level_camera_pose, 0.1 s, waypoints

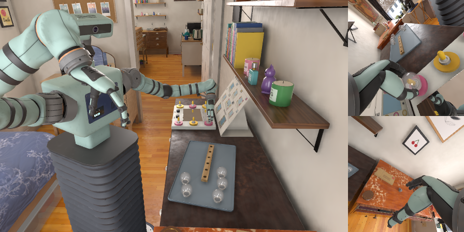R -151 220 463, 0 100 0, 88 1 -48, 81, tips 13 -10 103, 18 89 104, 3 90 105. L 207 643 1305, 0 100 -1, -1 1 100, 39, tips 16 -13 104, 17 -67 105, 2 -64 105. Base. Camera 713, -1 43 90, 100 2 0
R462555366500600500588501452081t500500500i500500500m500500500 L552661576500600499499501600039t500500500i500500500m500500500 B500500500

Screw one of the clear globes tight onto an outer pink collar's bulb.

R462555366500600500588500452081 L551660576500600500494500600025t491485497i500513498m501505498
